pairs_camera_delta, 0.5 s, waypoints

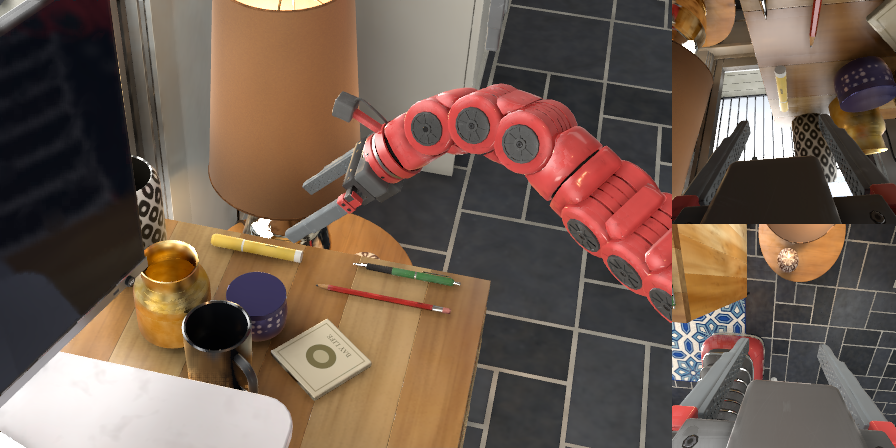R 214 -268 1486, -2 72 69, 24 -67 70, 80. L -39 -20 1405, -68 41 60, -22 67 -71, 80. Camera 1063, 2 -72 -70

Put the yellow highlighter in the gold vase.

R: position x=-1 y=+12 z=+12 rotation rx=+0.1 ry=+0.0 rz=+0.0 | L: position x=+0 y=+13 z=+13
